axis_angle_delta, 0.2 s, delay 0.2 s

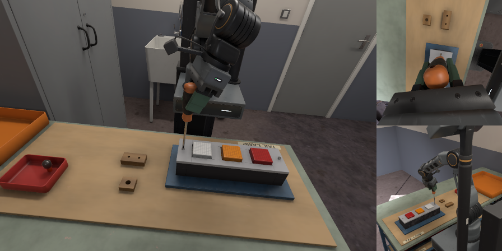R 470 -27 238, 10 -38 -92, -95 -32 3, 33. Base. Camera 880 -28 461, -81 0 -58, -7 99 8

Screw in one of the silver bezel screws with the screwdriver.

position: 0.9 -0.2 -0.2; rotation: 0.01 -0.02 -1.00 52.6; gripper: 0.0
base: 0.0 0.0 0.0
